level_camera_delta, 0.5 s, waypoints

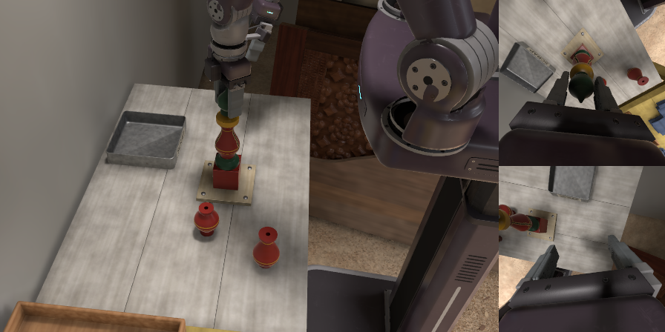R 15 625 1059, -33 94 -9, -28 -1 96, 94. L -21 645 850, 0 100 1, 50 1 -87, 47. Base. Camera 889, 2 70 72, 100 -4 0

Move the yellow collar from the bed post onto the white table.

R500500500 L500501499500449500483 B500500500
